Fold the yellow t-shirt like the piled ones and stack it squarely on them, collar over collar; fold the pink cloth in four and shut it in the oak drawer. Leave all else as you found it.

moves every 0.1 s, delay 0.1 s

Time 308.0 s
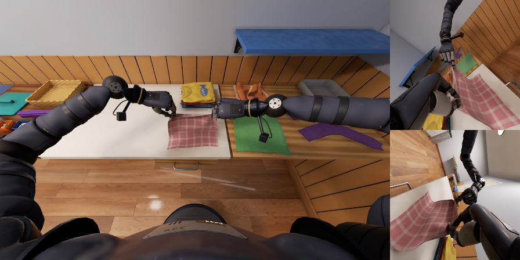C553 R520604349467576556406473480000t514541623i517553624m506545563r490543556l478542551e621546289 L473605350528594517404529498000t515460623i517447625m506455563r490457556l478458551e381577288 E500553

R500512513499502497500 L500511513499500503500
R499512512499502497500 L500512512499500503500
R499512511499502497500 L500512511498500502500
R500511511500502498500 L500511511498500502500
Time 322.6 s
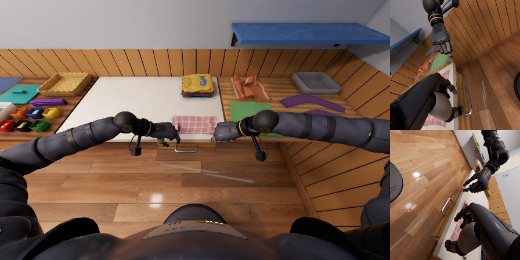C553 R527624332503594534400503498032t515514625i515579626m507544574r490540566l478540560e621560288 L472628328512599509406514470017t515476625i515431626m506456574r490460566l479461559e375580278 E500553

R500499517498500501500 L502505500498486493500
R500499518498500501500 L503506500499486492500
R500499518498500501500 L503507499499486491500
R500499518497500501500 L503507499498485491500
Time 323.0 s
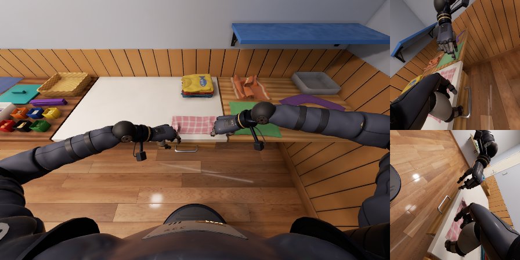C553 R527624339501595531400502498032t515514625i515579626m507544574r490540566l478540560e619560291 L474631328522597510416524451017t515476625i515431626m506456574r490460566l479461559e374584272 E500553

R500499519 L502508500498484492500
R500499519498500501500 L503508500498484492500
R500499519497500501500e493497509 L503509500498484492500
R500499519497500501500 L503509500499484492500
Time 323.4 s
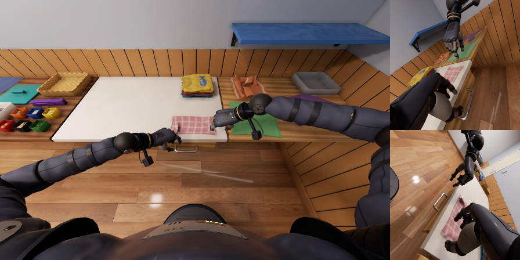C553 R527623347500596527400500498032t515514625i515579626m507544574r490540566l478540560e616560295 L475634328531594512433531432017t515476625i515431626m506456574r490460566l479461559e375591266 E500553

R500498520498500501500 L503510500499485492500
R500499519498500501500 L503510500499486492500
R500499519498500501500 L504510501499487493500
R500499519497500501500 L504511502499487494500
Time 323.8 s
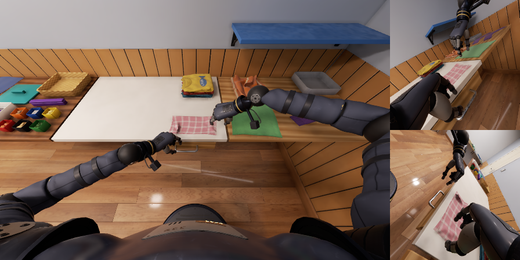C553 R527623356498597524400499498032t515514625i515579626m507544574r490540566l478540560e612560299 L477638329539590518453536420017t515476625i515431626m506456574r490460566l479461559e379602257 E500553

R500499518497500501500 L503512502498487494500
R500499517498500501500 L503513502498488494500
R500499517498500501500 L503513503499488494500
R500498517498500501500 L503512503499489494500
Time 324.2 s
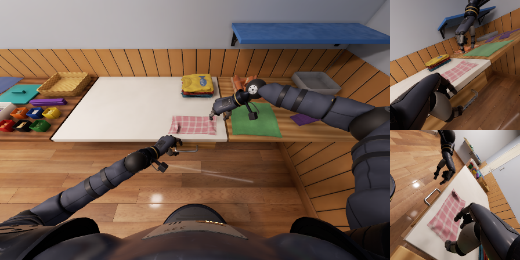C553 R527622363497598520400497498032t515514625i515579626m507544574r490540566l478540560e607562302 L479643330543587523472537412017t515476625i515431626m506456574r490460566l479461559e387612248 E500553

R500499516 L503512503499489494500
R500499515498500500500 L502512503499490495500
R500499514498500501500 L502512503499491496500e520514484
R500499513 L502511503500492496500e519512486
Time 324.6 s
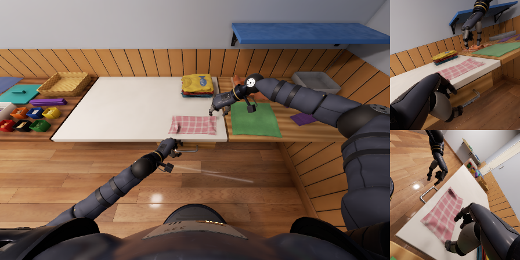C553 R527622370496598517400496498032t515514625i515579626m507544574r490540566l478540560e603564306 L480648332546584528488537408017t515476625i515431626m506456574r490460566l479461559e396620240 E500553

R500500511499500501500 L503510503500492496500
R500499509 L503509502499493496500
R500499508499500500500 L502507502499494497500
hold
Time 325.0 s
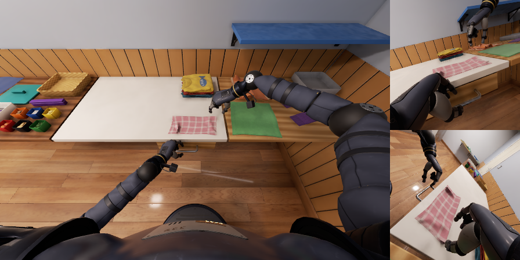C553 R526622374495599515400495498032t515514625i515579626m507544574r490540566l478540560e600565308 L481652333548582532500537407017t515476625i515431626m506456574r490460566l479461559e403624235 E500553

R499500502
hold
L500500500
hold
L501502501
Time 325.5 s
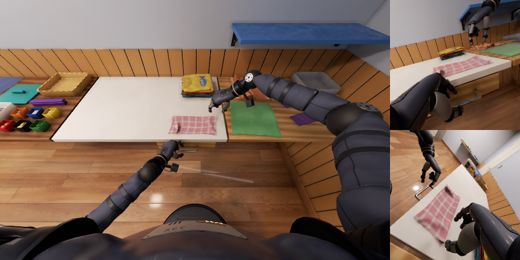C553 R526622374495599515400495498032t515514625i515579626m507544574r490540566l478540560e599565308 L481652333547582533501537407017t515476625i515431626m506456574r490460566l479461559e404625234 E500553

L502504501
L503505501
L503505501
L503505502
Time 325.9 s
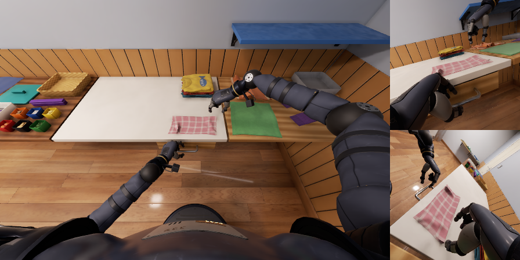C553 R526622374495599515400495498032t515514625i515579626m507544574r490540566l478540560e599565308 L482654333547582533501537407017t515476625i515431626m506456574r490460566l479461559e406625234 E500553

L503504502
L503504502
L503505501
L503505501
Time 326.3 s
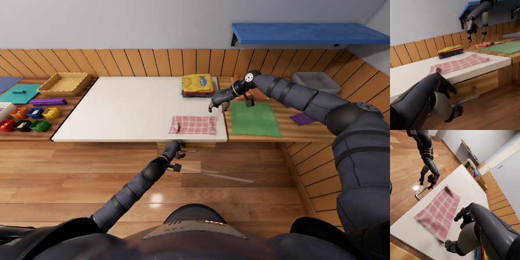C553 R526622374495599515400495498032t515514625i515579626m507544574r490540566l478540560e599565308 L483656334547582533501537407017t515476625i515431626m506456574r490460566l479461559e407626235 E500553

L503505501
L503505502
L503505502
L503504501501500499500
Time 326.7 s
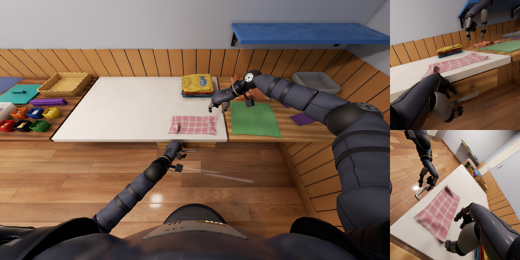C553 R526622374495599515400495498032t515514625i515579626m507544574r490540566l478540560e599565308 L484659335547582533501537407017t515476625i515431626m506456574r490460566l479461559e409627235 E500553

L503504501
L503505501
L503504502
L503505502
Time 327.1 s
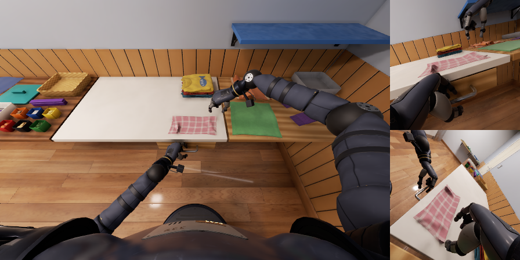C553 R526622374495599515400495498032t515514625i515579626m507544574r490540566l478540560e599565308 L486661336548581533501538407017t515476625i515431626m506456574r490460566l479461559e411628235 E500553

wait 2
L500500500
hold
Lt501497500i500502500
Lt501493500i500506500
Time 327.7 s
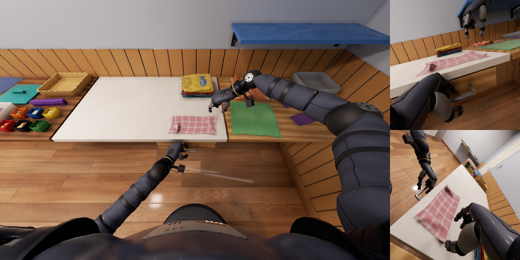C553 R526622374495599515400495498032t515514625i515579626m507544574r490540566l478540560e599565308 L486662336548581533501538407017t515476625i515431626m506456574r490460566l479461559e412628235 E500553

Lt500493500i500506500
Lt500494500i500507500
Lt500494500i501507500
Lt500495500i501507500
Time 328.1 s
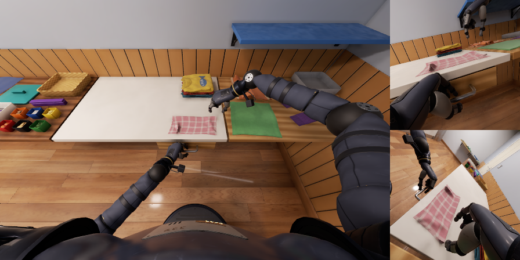C553 R526622374495599515400495498032t515514625i515579626m507544574r490540566l478540560e599565308 L486662336548581533501538407006t515468625i515438626m506456574r490460566l479461559e412628235 E500553

Lt500494500i501507500
Lt500498499i500503499
Lt501485494i502516493m500500498r500500499l500500499
Lt503473488i505528486m500500497r500500497l501500497
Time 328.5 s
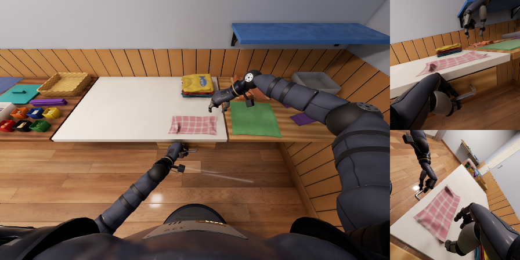C553 R526622374495599515400495498032t515514625i515579626m507544574r490540566l478540560e599565308 L486661336548581533501538407001t515465625i516442626m506456574r490460566l479461559e412628235 E500553

Lt504466483i507535481m500500497
Lm500500497r500500497
Lm500500497r500500497l501500498
Lm500500497l500500498
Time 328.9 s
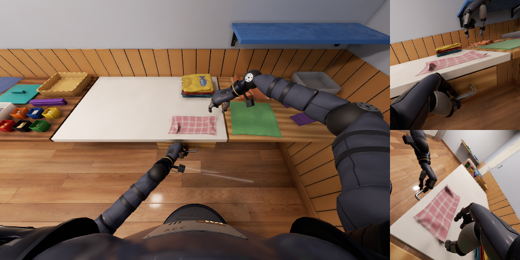C553 R526622374495599515400495498032t515514625i515579626m507544574r490540566l478540560e599565308 L486662336548581533501537407000t515463624i516443626m507456570r490460562l479461556e412628235 E500553

Lm500500497r500500497l500500498
Lm500500497r500500497l500500498
hold
Lm500500497r500499497l500499498
hold
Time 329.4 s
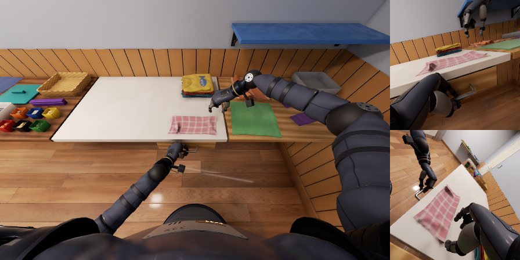C553 R526622374495599515400495498032t515514625i515579626m507544574r490540566l478540560e599565308 L486662336548581533501537407000t515463624i516443626m507456565r490459558l479460552e412628235 E500553

L500498499
L500497499m500499498r499499499l500499499
hold
L500497499
Lr500498499l500499499
hold
L500497498
L500497497
L500497495
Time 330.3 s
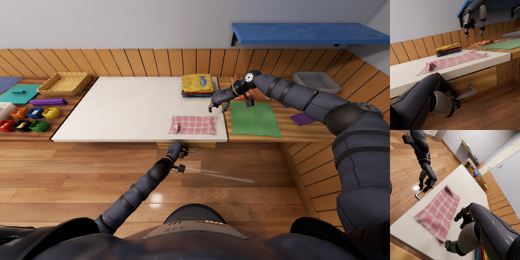C553 R526622374495599515400495498032t515514625i515579626m507544574r490540566l478540560e599565308 L486662336548581533501537407000t515463624i516443626m507455563r490457556l478458550e412628234 E500553

L500497493
L500497492
L500497489
L500497487
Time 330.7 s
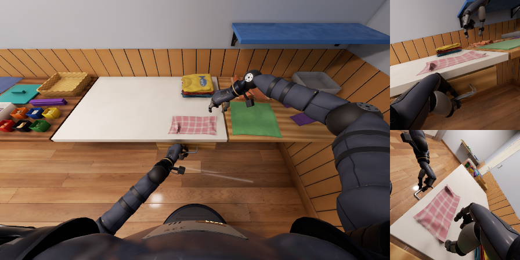C553 R526622374495599515400495498032t515514625i515579626m507544574r490540566l478540560e599565308 L486662333548581533501537407000t515463624i516443626m507455563r490457556l478458550e413628231 E500553

L500497484500500500500
L500497482
L500497480
L500497478
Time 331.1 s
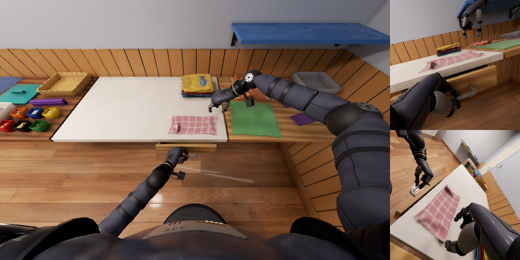C553 R526622374495599515400495498032t515514625i515579626m507544574r490540566l478540560e599565308 L486662327548581533501537407000t515463624i516443626m507455563r490457556l478458550e413627225 E500553

L500497475
L500497474
L500497473
L500497473
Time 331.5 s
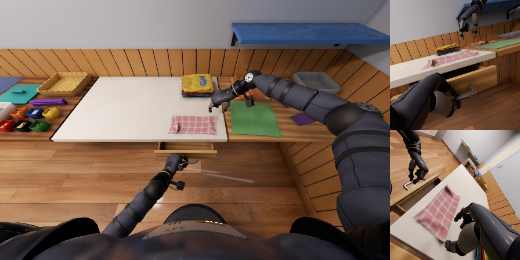C553 R526622374495599515400495498032t515514625i515579626m507544574r490540566l478540560e599565308 L486662317548581533501537407000t515463624i516443626m507455563r490457556l478458550e414625214 E500553

L500497473
L500497474
L500497475
L500497477
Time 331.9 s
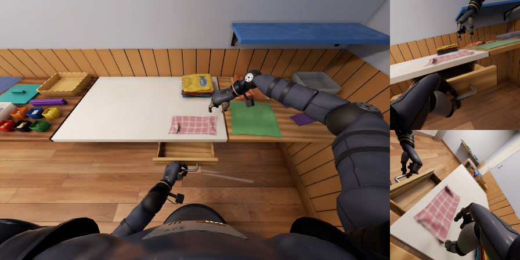C553 R526622374495599515400495498032t515514625i515579626m507544574r490540566l478540560e599565308 L486662307548581533501537407000t515463624i516443626m507455563r490457556l478458550e416621203 E500553

L500498479
L500497482
L500497485
L500498488
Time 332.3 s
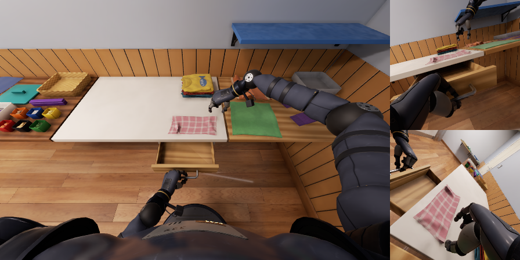C553 R526622374495599515400495498032t515514625i515579626m507544574r490540566l478540560e599565308 L486662299548581533501537407000t515463624i516443626m507455563r490457556l478458550e418618196 E500553

L500498492
hold
hold
hold
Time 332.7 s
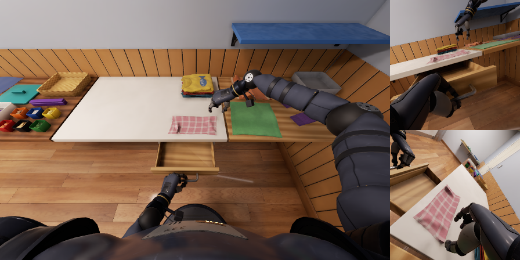C553 R526622374495599515400495498032t515514625i515579626m507544574r490540566l478540560e599565308 L486662297548581533501537407000t515463624i516443626m507455563r490457556l478458550e418617194 E500553

L500497497
L500497495
L500498493
L500498493
L500497493
